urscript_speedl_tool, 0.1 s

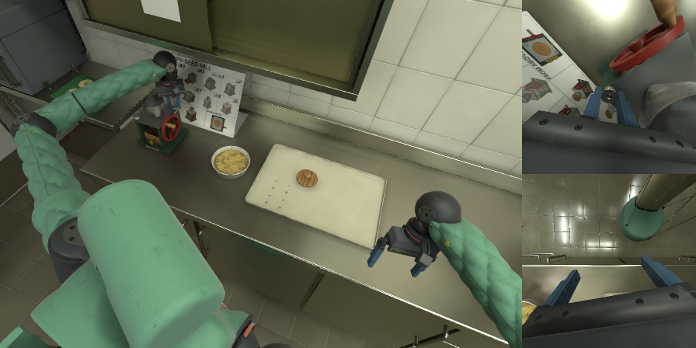R 386 730 277, -15 96 -25, -98 -11 16, 110. L -342 838 1028, 0 100 0, -95 0 -30, 26. Base. Camera 999, 4 79 62, 100 -5 0

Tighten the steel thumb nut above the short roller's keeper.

speedl(in_tool([0.000, 0.000, 0.000, 0.00, 0.00, 0.00]), a=5) # right
rq_move(0) # right
speedl(in_tool([0.004, 0.001, 0.001, -0.04, 0.00, 1.95]), a=5) # left
rq_move(255) # left
set_base([0.000, 0.000, 0.00])
